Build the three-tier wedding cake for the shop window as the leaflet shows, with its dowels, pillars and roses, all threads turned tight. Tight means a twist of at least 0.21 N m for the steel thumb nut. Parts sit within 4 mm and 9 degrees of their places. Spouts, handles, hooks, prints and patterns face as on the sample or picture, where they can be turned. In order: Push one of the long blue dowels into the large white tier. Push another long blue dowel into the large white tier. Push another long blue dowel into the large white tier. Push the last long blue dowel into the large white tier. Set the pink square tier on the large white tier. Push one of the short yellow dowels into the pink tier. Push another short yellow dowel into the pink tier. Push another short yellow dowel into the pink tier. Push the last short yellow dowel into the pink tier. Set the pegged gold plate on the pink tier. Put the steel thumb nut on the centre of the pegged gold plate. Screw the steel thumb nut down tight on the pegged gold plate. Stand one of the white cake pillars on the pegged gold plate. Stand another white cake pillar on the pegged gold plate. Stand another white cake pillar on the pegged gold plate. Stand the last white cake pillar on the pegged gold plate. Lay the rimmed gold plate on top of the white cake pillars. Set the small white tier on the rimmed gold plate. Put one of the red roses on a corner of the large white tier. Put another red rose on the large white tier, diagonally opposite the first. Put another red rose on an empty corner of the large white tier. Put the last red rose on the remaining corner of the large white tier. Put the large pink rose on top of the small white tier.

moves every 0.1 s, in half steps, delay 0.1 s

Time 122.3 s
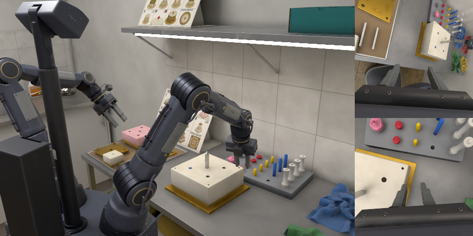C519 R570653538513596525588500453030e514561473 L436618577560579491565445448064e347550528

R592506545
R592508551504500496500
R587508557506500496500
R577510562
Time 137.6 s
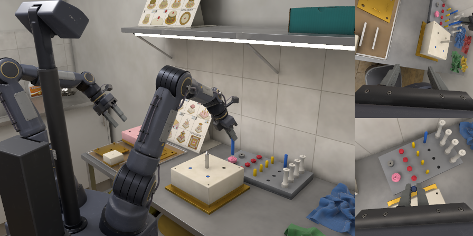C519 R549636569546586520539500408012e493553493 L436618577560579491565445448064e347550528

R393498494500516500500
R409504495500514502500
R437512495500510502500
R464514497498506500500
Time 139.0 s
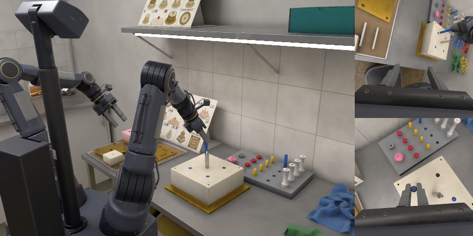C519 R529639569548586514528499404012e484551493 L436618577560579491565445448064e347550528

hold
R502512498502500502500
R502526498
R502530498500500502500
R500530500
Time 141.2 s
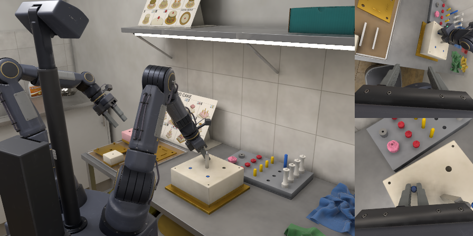C519 R529660569547587514528500404015e484556505 L436618577560579491565445448064e347550528

hold
hold
hold
R498488500
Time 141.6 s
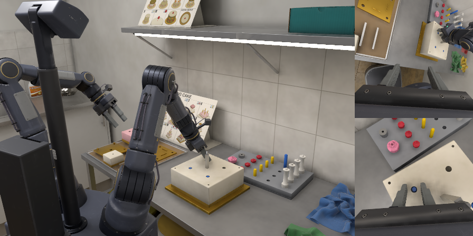C519 R529660569547587514528500404030e484556505 L436618577560579491565445448064e347550528

R498466504
R497460512
R494472525
R494494523
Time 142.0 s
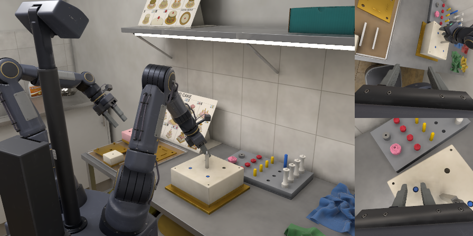C519 R529654572547587514528500404030e484555504 L436618577560579491565445448064e347550528

R497508510
R500514500
R502516498
R500518498
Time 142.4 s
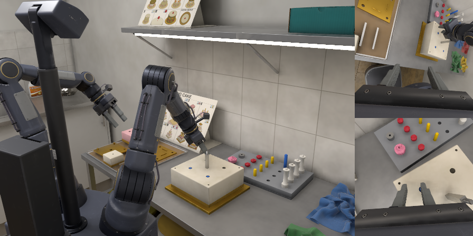C519 R528656574547587514528500404030e484556506 L436618577560579491565445448064e347550528

R500518498
R498518498
R498518498
R500514498
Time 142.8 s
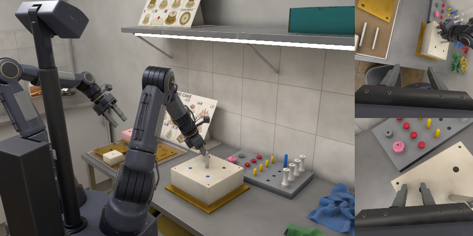C519 R528660574547587514528500404030e483557509 L436618577560579491565445448064e347550528

hold
hold
R500494498
R506480498
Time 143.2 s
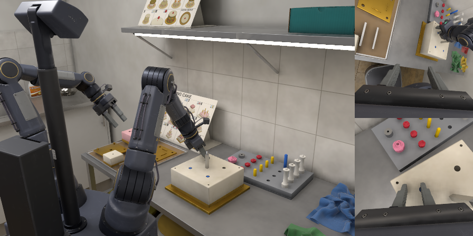C519 R528660574547587514528501404030e483557509 L436618577560579491565445448064e348550529

R530468500500498498500
R556468502502496496500
R583474505502494496500
R599480506502492496500
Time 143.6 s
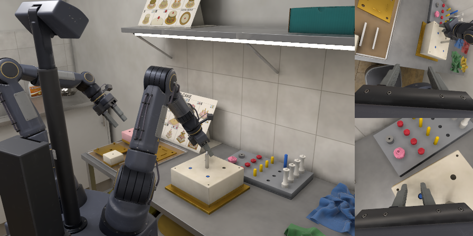C519 R537655574548586516530500405030e488557506 L436618577560579491565445448064e347550528

R607486506502492494500
R605488506504492494500
R605490508504490494500
R609494507504490494500
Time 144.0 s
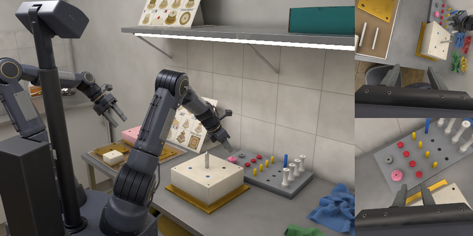C519 R560652576550584520536500407030e499562506 L436618577560579491565445448064e347550528

R605498508504490494500
R605498506503490492500
R605498506503490492500
R605500508504490494500
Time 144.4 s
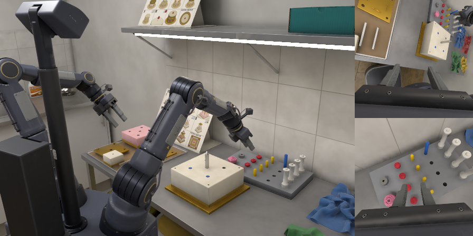C519 R586652578553581526544500410030e511571507 L436618577560579491565445448064e347550528

R605502508504492494500
R603504508504492494500
R603508508504492494500
R597514508504492496500
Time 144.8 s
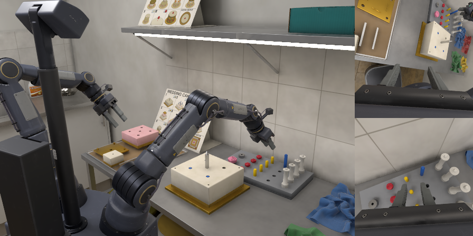C519 R607653580554578530549500413030e525586508 L436618577560579491565445448064e347550528

R571518504504494496500
R544518503
R518508503502498498500
hold
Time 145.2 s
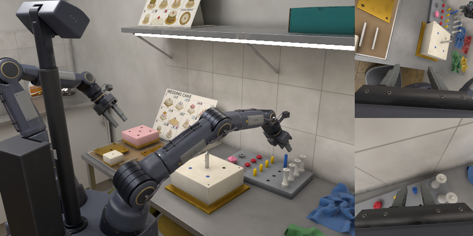C519 R621657581555577534552500415030e531599510 L436618577560579491565445448064e347550528

hold
hold
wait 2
R496498498
hold
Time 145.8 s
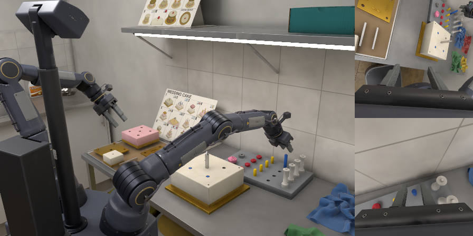C519 R621657581555577534552500415030e531599510 L436618577560579491565445448064e347550528

R496496500
hold
hold
R498510498
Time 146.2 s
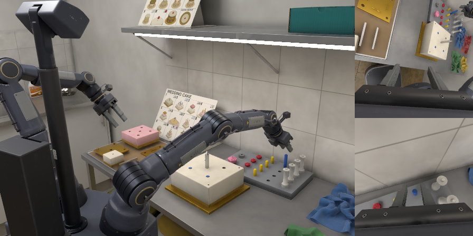C519 R621657581555577534552500415030e531599510 L436618577560579491565445448064e347550528

R498522498
R498532498
R498534498
R498528498
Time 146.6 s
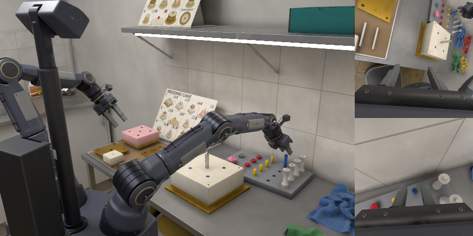C519 R621662581555577534552500415030e531601510 L436618577560579491565445448064e347550528

R498518498
R498508498
hold
hold
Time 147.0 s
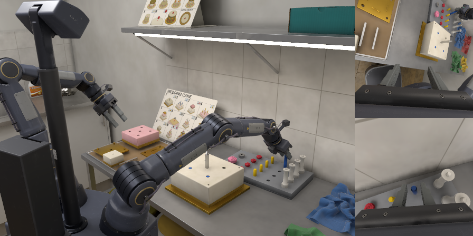C519 R621666581555577534552500415030e532602511 L436618577560579491565445448064e347550528

R498498500500500500470
hold
hold
R498496498
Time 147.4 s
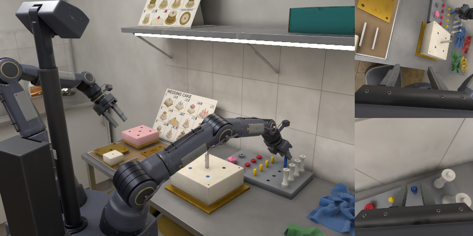C519 R621666582555577534552500415013e532602511 L436618577560579491565445448064e347550528

hold
hold
R498494498
R498482498
R498468498
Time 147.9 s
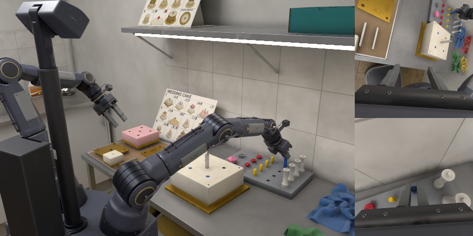C519 R621665581555577534552500415012e532601511 L436618577560579491565445448064e347550528

R496454498
R496446494
R491430485
R484420473
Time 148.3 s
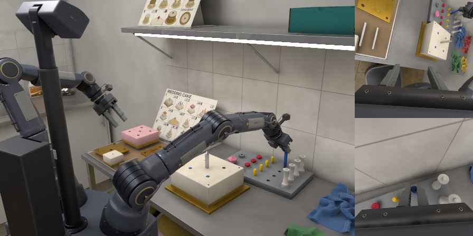C519 R620656581555577534552500415012e530595508 L436618577560579491565445448064e347550528

R479416466
R477416462e485440459
R477420462
R479428462
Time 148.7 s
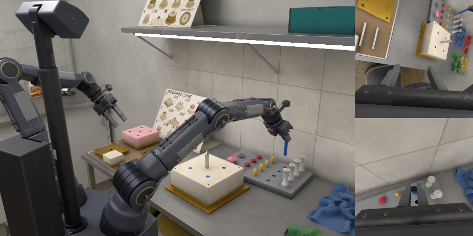C519 R616638573555576534552500415012e526581500 L436618577560579491565445448064e347550528

R484454473
R489478483
R493492492
R498496496
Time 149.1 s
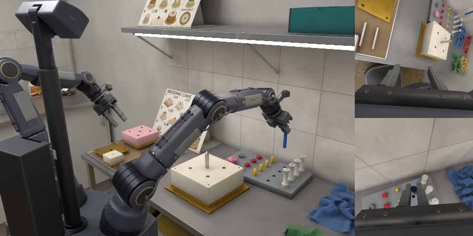C519 R613630568555577534552500415012e524576496 L436618577560579491565445448064e347550528

hold
hold
B500501499
B502510489
